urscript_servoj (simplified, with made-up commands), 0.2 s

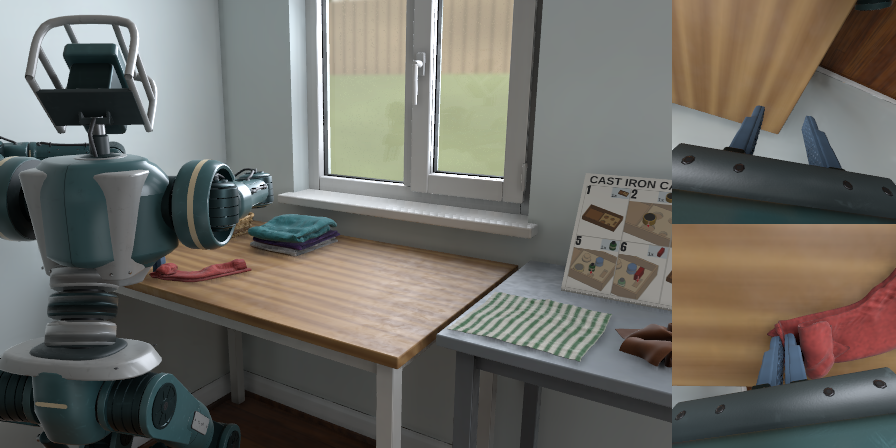R joints 85 1 -95 88 -95 85 99, 392 85 774, 1 0 -100, -19 -98 0, 5. L joints 107 50 -102 113 90 -98 -44, 430 254 885, 8 26 -96, -96 27 -1, 47. Torso joints 263. Base. Camera -1077 -688 1291, 95 18 -24, 18 -98 -1
right: servoj([1.4877, 0.0138, -1.6563, 1.5406, -1.6612, 1.4788, 1.7246])
right: rq_move(244)
left: servoj([1.8757, 0.8785, -1.7843, 1.9791, 1.5638, -1.7064, -0.7756])
left: rq_move(146)
set_torso([0.263])
set_base([0.000, 0.000, 0.0000])

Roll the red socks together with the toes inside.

right: servoj([1.4836, 0.0219, -1.6605, 1.5479, -1.6635, 1.4746, 1.7245])
right: rq_move(247)
left: servoj([1.8760, 0.8778, -1.7841, 1.9777, 1.5644, -1.7069, -0.7765])
